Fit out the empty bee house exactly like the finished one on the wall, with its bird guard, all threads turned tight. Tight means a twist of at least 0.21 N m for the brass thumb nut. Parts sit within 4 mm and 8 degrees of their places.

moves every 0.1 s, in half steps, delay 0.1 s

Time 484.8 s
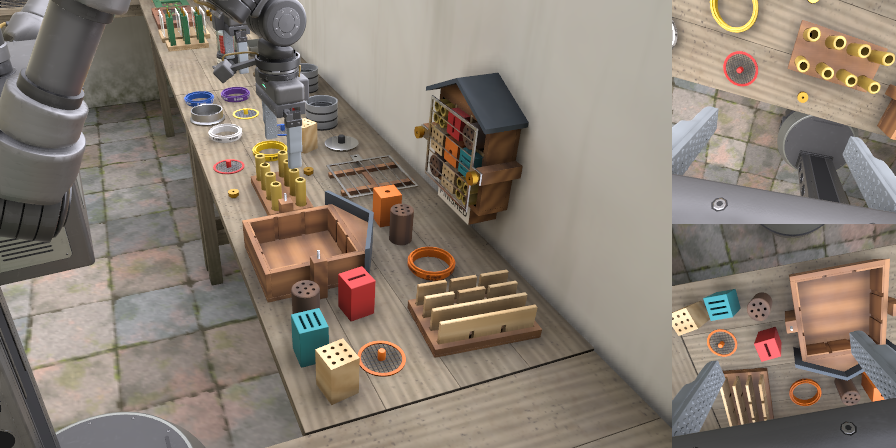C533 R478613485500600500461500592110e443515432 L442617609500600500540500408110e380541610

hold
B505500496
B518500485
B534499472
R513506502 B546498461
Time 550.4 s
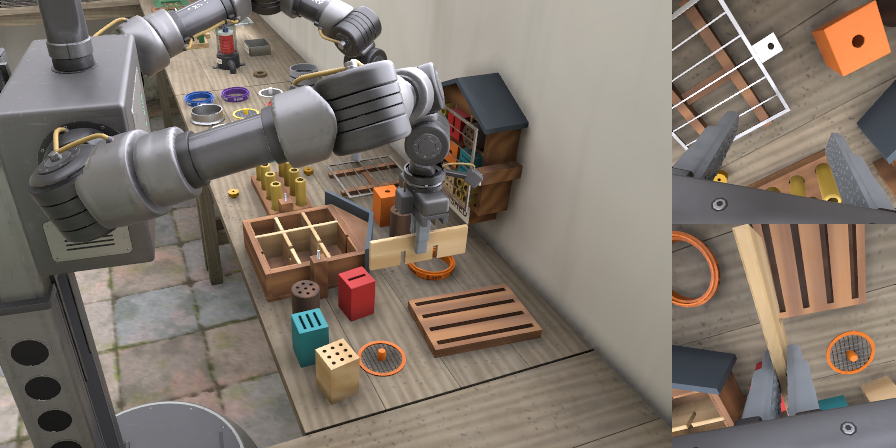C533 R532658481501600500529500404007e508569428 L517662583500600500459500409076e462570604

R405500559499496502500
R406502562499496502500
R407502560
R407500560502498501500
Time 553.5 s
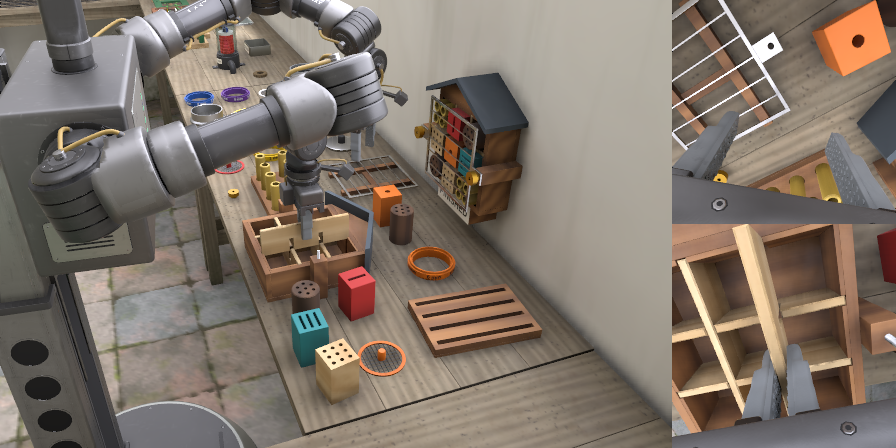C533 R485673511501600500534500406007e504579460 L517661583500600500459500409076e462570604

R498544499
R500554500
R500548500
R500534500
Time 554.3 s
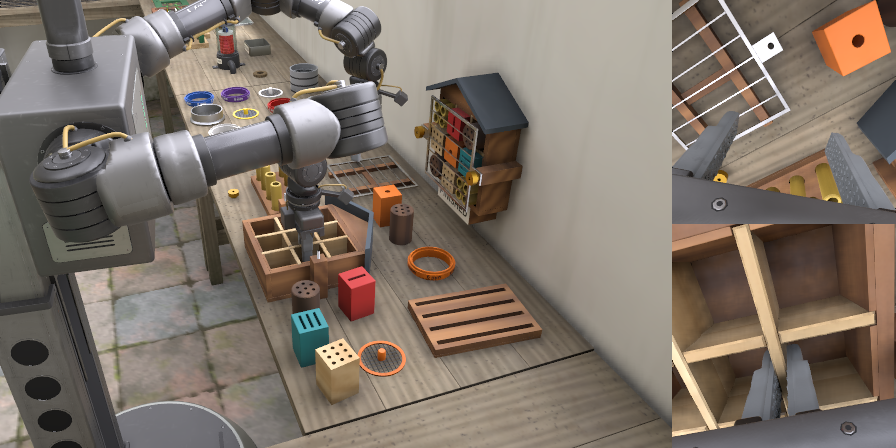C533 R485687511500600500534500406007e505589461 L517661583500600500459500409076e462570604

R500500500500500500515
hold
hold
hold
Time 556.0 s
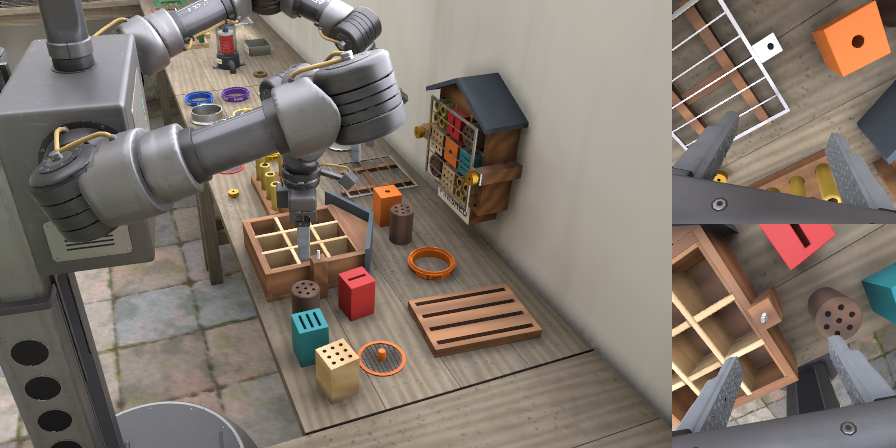C533 R486662483500600501501501400076e509570429 L517661583500600500459500409076e462570604

R499500475498510501500
hold
R500500500500500500500
hold
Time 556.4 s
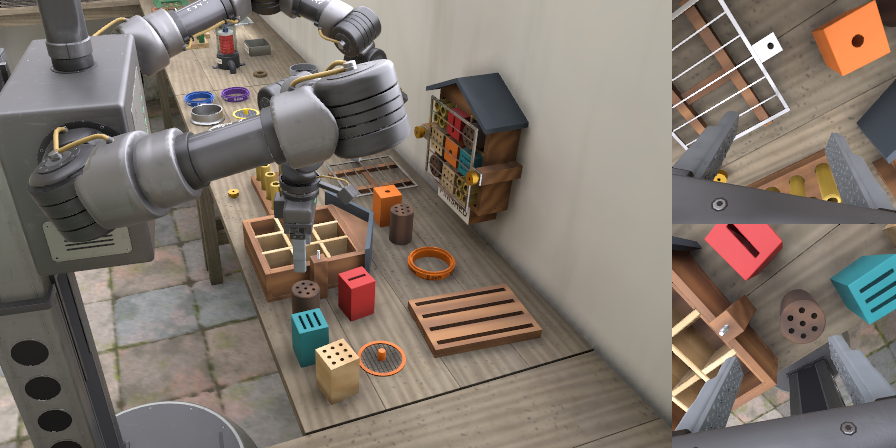C533 R486662478500600500495500400076e509570426 L517662583500600500459500409076e462570604

hold
R500490500e498484501 L500490500e500492500
R500476500e498470501 L500476500e500478500
R500462500e498460501 L500460500e500462500
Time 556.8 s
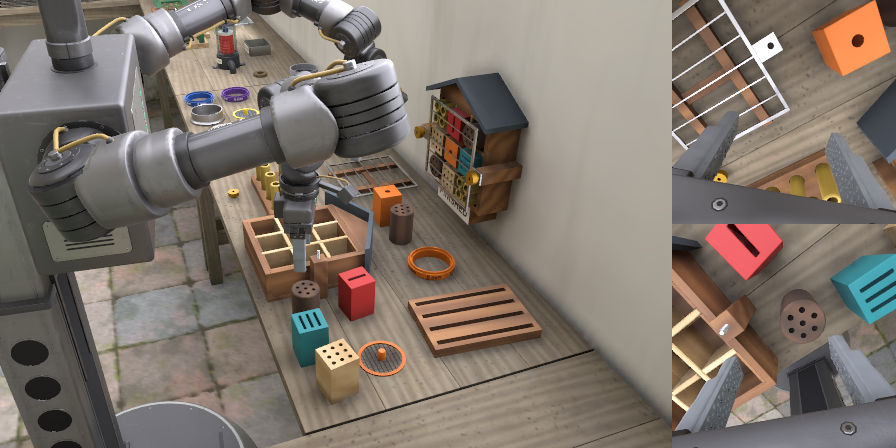C533 R486660478500600500495500400076e508566426 L517660583500600500459500409076e462567604

R498452499e498454499 L498450499e498454499
R498446499e499450498 L498448499e498452499
R498450499e498454499 L499452498e500454500
R500456500e500456500 L500456500e500456500
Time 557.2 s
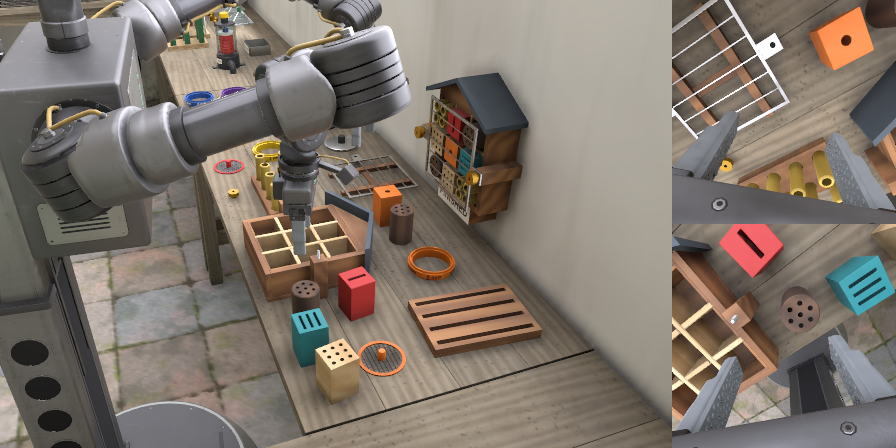C533 R485649478500600500495500400076e508556426 L516650583500600500459500409076e462557604

R500458500e500456500 L500456500e500456500
R500458500e500458500 L500458500e500458500
R500458500e500458500 L500458500e500458500
R500466500e503466503 L500466500e502464501
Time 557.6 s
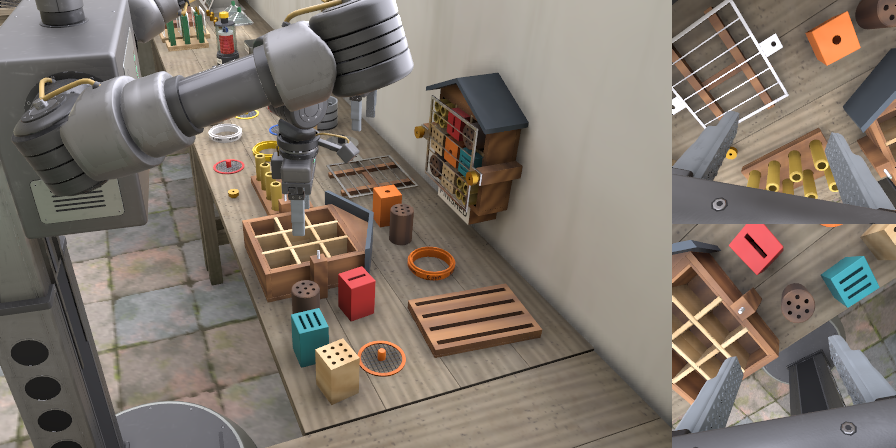C533 R485640478500600500495500400076e508547426 L517640583500600500459500409076e462548604

R500482500e503478505 L500480500e502476501
R500496500e501492504 L500496500
hold
hold
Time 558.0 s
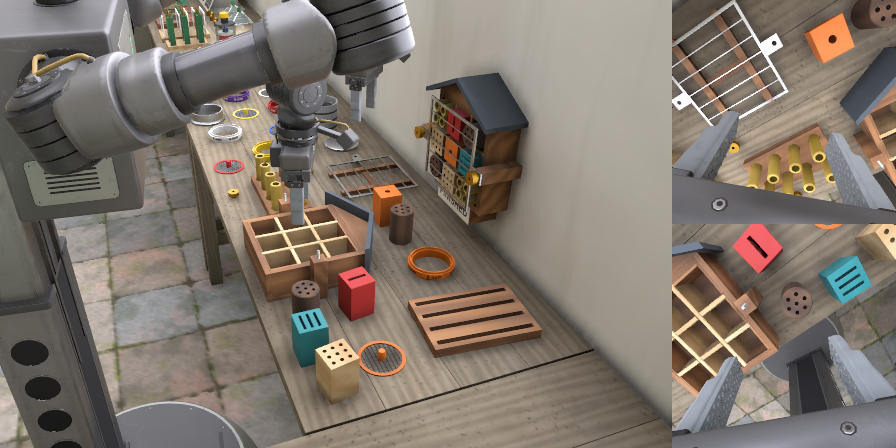C533 R485637478500600500495500400076e508544426 L516637583500600500459500409076e462545604

hold
R499500498
R499514496500502500500
R502534492500504500500
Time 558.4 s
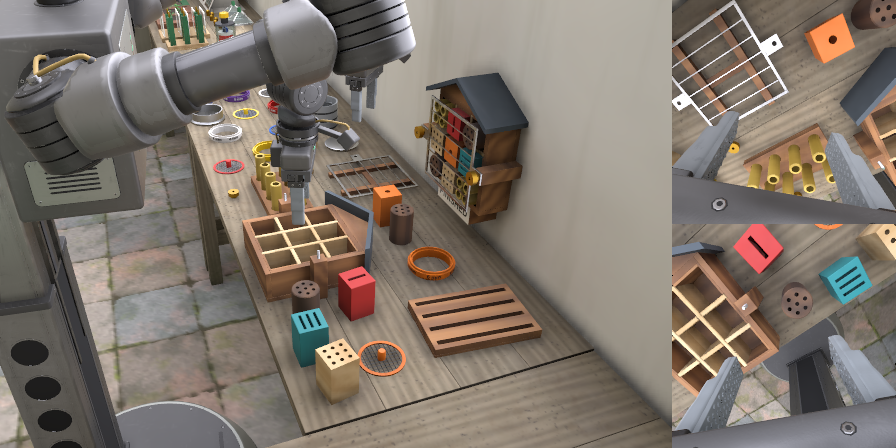C533 R485637478500600500495500400076e509545426 L516637583500600500459500409076e462545604

R503560489500508500500
R503580482500512500500
R504588480501512498500
R504590480501512498500
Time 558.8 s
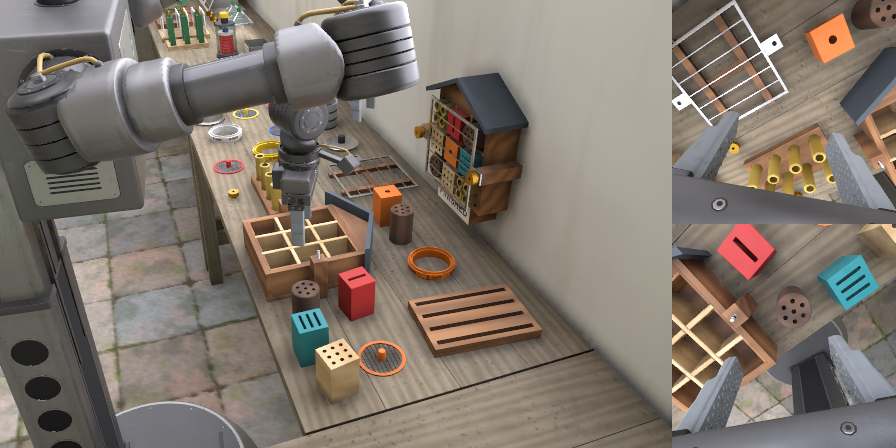C533 R486651475500600500488500401076e512559426 L517637583500600500459500409076e462545604

R502588486500508500500
R501582490500506500500
R501562496e503548503
R501542498
